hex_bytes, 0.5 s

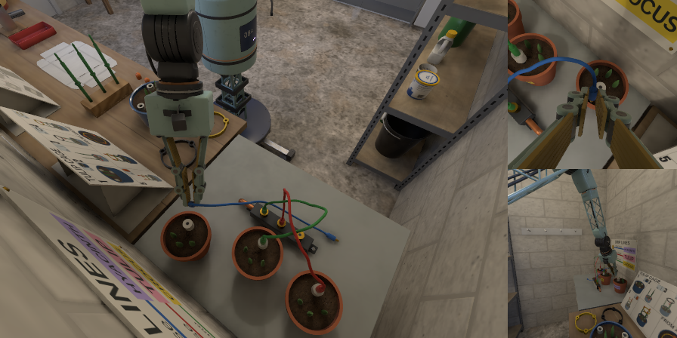R -156 538 252, -3 84 -53, -100 -4 -1, 13. Camera 734, -1 86 52, 100 1 0

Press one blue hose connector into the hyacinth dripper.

8948A4969710B249B9FFF
